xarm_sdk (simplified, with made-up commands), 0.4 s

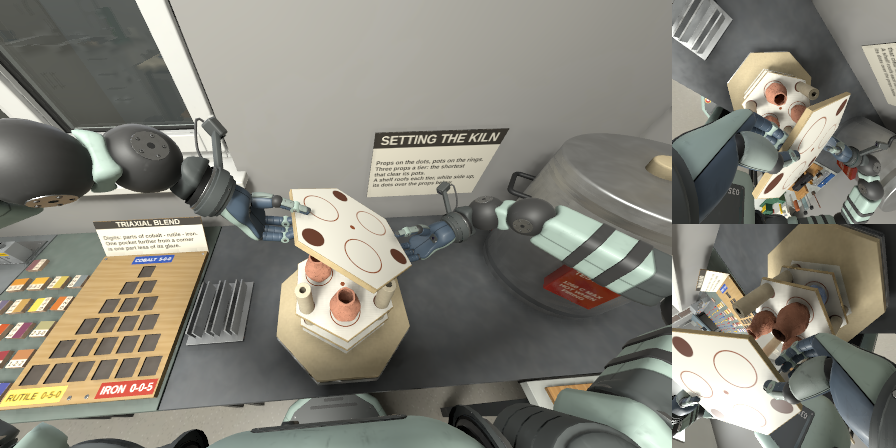R 396 -144 335, -22 91 36, -11 34 -93, 24, tips 13 21 104, 18 57 105, 4 57 105, -11 56 102. L 385 30 437, 7 -98 -18, -3 -18 98, 5, tips 12 -30 104, 15 -48 105, 2 -47 105, -10 -43 100. Base. Head -4 49. Camera 134 -6 699, 66 -5 -75, -7 -100 0
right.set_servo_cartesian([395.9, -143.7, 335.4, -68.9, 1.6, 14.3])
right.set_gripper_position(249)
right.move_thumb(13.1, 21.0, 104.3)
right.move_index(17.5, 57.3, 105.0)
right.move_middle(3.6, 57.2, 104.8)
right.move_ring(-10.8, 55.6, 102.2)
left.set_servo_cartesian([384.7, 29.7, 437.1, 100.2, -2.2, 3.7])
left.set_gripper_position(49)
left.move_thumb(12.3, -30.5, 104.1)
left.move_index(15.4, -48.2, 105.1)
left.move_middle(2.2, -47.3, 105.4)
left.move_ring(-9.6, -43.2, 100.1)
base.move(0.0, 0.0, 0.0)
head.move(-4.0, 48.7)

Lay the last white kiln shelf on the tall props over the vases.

right.set_servo_cartesian([393.9, -135.9, 340.9, -69.0, 1.6, 14.2])
right.set_gripper_position(136)
right.move_thumb(12.6, 26.3, 104.3)
right.move_index(17.5, 50.9, 105.0)
right.move_middle(3.6, 50.8, 104.9)
right.move_ring(-10.8, 47.6, 102.3)
left.set_servo_cartesian([383.2, 29.7, 439.3, 99.2, -2.2, 3.8])
left.set_gripper_position(0)
left.move_thumb(12.5, -58.1, 90.2)
left.move_index(16.6, -29.8, 97.1)
left.move_middle(3.8, -39.6, 101.7)
left.move_ring(-9.3, -37.8, 97.9)
base.move(0.1, 0.1, 0.0)
